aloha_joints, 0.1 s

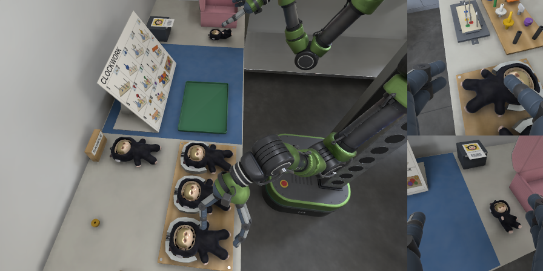R joints 18 13 139 38 -100 88, 571 -314 219, 77 -29 -57, -27 -96 13, 126, tips 0 -75 146, 12 74 147, -12 74 147. L joints 31 17 121 1 -82 112, 525 579 158, 13 76 -64, 96 -26 -12, 74, tips 0 47 145, 12 -45 147, -12 -45 147. Torso joints 489. Camera 544 691 775, 9 -53 -84, -99 -14 -1
[0.538, 0.293, 2.108, 0.010, -1.431, 1.961, 0.59, 0.000, 0.047, 0.145, 0.012, -0.045, 0.147, -0.012, -0.045, 0.147, 0.311, 0.219, 2.431, 0.661, -1.747, 1.543, 1.00, 0.000, -0.075, 0.146, 0.012, 0.074, 0.147, -0.012, 0.074, 0.147, 0.489]

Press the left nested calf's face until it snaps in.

done
